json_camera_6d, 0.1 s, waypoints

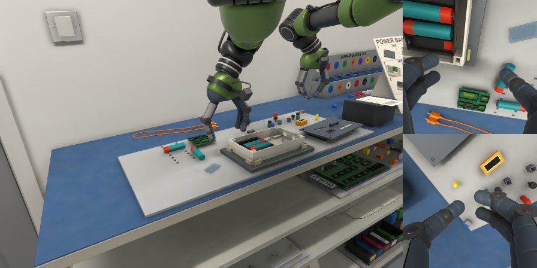R 380 -139 849, 7 93 36, -100 8 1, 12, tips 0 -15 145, 12 14 146, -12 14 146. L 66 -11 639, 9 88 47, -86 31 -41, 73, tips 0 45 146, 12 -45 147, -12 -44 147. Base. Camera 308, -7 -93 -36
{"right": {"position": [0.380, -0.139, 0.849], "rotation": [0.019, 0.359, -0.933, -0.997, 0.075, 0.009], "gripper": 0.012, "thumb": [0.000, -0.015, 0.145], "index": [0.012, 0.014, 0.146], "middle": [-0.012, 0.014, 0.146]}, "left": {"position": [0.066, -0.011, 0.639], "rotation": [0.502, 0.366, -0.784, -0.860, 0.310, -0.406], "gripper": 0.073, "thumb": [0.000, 0.045, 0.146], "index": [0.012, -0.045, 0.147], "middle": [-0.012, -0.044, 0.147]}, "base": [0.000, 0.000, 0.000]}

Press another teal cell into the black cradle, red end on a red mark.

{"right": {"position": [0.380, -0.139, 0.849], "rotation": [0.023, 0.360, -0.932, -0.997, 0.074, 0.003], "gripper": 0.012, "thumb": [0.000, -0.016, 0.146], "index": [0.012, 0.014, 0.146], "middle": [-0.012, 0.014, 0.146]}, "left": {"position": [0.030, -0.009, 0.645], "rotation": [-0.190, 0.430, -0.883, -0.978, -0.007, 0.207], "gripper": 0.074, "thumb": [0.000, 0.046, 0.146], "index": [0.012, -0.045, 0.147], "middle": [-0.012, -0.045, 0.147]}, "base": [-0.001, 0.000, 0.000]}
